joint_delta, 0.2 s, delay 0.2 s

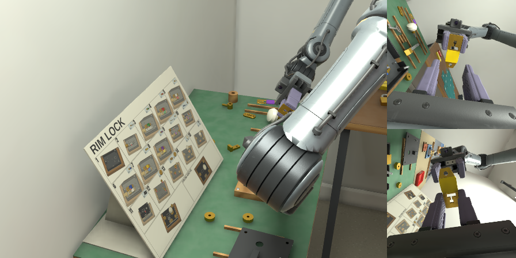R joints 37 60 -100 111 6 39 93, 262 -56 200, 0 100 0, -50 0 87, 26. L joints 45 50 -118 110 22 31 -85, 233 3 183, 1 -100 1, -49 0 87, 43. Torso joints 594. Base. Camera 124 1078 826, 27 -81 -52, -95 -31 -2

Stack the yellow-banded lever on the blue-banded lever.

R500500500500500500500474 L490460515494498464502500 B500500500
